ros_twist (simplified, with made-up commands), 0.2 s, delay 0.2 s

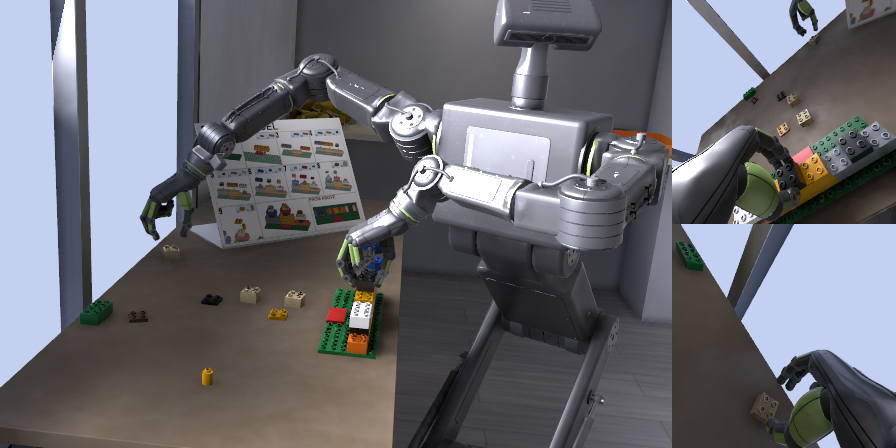R 314 -654 796, -1 1 -100, 83 -55 -1, 44, tips 15 17 124, 24 77 125, 7 76 125, -10 41 66, -21 39 60. L 325 -142 826, 1 0 -100, -50 87 0, 26, tips 16 -26 124, 24 -67 125, 6 -67 125, -10 -43 56, -22 -42 51. Base. Camera 1439 547 1293, -79 -54 -27, -58 81 6

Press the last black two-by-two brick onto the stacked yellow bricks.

right_twist: {linear: {x: -0.002, y: 0.001, z: 0.001}, angular: {x: 0.00, y: 0.00, z: 0.00}}
right_gripper: {position: 0.044}
right_thumb: {thumb_x: 0.000, thumb_y: 0.000, thumb_z: 0.000}
right_index: {index_x: 0.000, index_y: 0.000, index_z: 0.000}
right_middle: {middle_x: 0.000, middle_y: 0.000, middle_z: 0.000}
right_ring: {ring_x: 0.000, ring_y: 0.000, ring_z: 0.000}
right_little: {little_x: 0.000, little_y: 0.000, little_z: 0.000}
left_twist: {linear: {x: -0.002, y: 0.000, z: -0.033}, angular: {x: 0.00, y: 0.00, z: 0.00}}
left_gripper: {position: 0.011}
left_thumb: {thumb_x: 0.000, thumb_y: 0.000, thumb_z: 0.000}
left_index: {index_x: 0.000, index_y: 0.000, index_z: 0.000}
left_middle: {middle_x: 0.000, middle_y: 0.000, middle_z: 0.000}
left_ring: {ring_x: 0.000, ring_y: 0.000, ring_z: 0.000}
left_little: {little_x: 0.000, little_y: 0.000, little_z: 0.000}
cmd_vel: {linear: {x: 0.000, y: 0.000}, angular: {z: 0.00}}
